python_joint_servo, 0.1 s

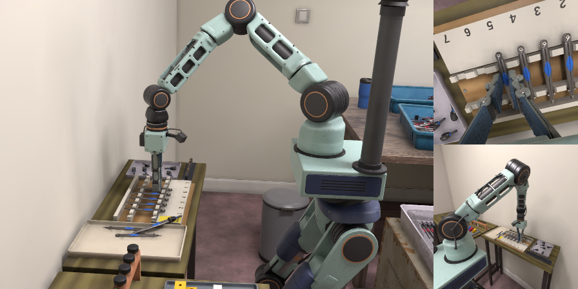R joints 37 50 41 105 -46 44 31, 516 -50 841, 0 0 -100, 2 100 0, 13. Torso joints 368. Base. Camera 300 1355 1471, 2 -94 -33, -100 -3 4
arm.servo_j([0.649, 0.869, 0.722, 1.828, -0.811, 0.765, 0.535])
arm.gripper.move(0.013)
torso.move(0.368)
base.move(0.000, 0.000, 0.000)

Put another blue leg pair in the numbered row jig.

arm.servo_j([0.650, 0.869, 0.720, 1.830, -0.813, 0.762, 0.535])
arm.gripper.move(0.028)
